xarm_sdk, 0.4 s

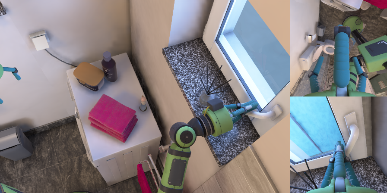R 626 -569 704, 73 -69 5, -68 -71 17, 2. L 403 216 588, 0 0 -100, 0 -100 0, 102. Camera 183 -410 1430, 42 17 -89, 41 -91 1
right.set_servo_cartesian([625.9, -569.4, 704.1, 73.8, -79.6, 62.6])
right.set_gripper_position(17)
left.set_servo_cartesian([403.2, 215.6, 588.3, 179.9, -0.1, 0.1])
left.set_gripper_position(850)

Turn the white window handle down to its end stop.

right.set_servo_cartesian([608.1, -595.4, 679.6, 78.8, -79.8, 57.7])
right.set_gripper_position(2)
left.set_servo_cartesian([403.9, 213.8, 588.4, 180.0, -0.1, 0.1])
